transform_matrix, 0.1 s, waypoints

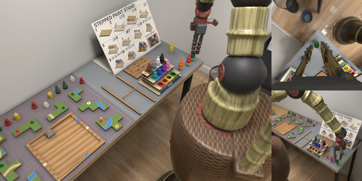R 127 -605 886, 0 1 -100, -25 97 1, 31. Base. Camera 229 581 1722, 14 -68 -72, -98 -20 0
matrix: -0.968 -0.250 0.000 0.127 -0.250 0.968 0.005 -0.605 -0.001 0.005 -1.000 0.886; gripper: 0.031
base: 0.000 0.000 0.000

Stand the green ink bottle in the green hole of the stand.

matrix: -0.968 -0.250 0.001 0.127 -0.250 0.968 0.002 -0.605 -0.001 0.002 -1.000 0.869; gripper: 0.014
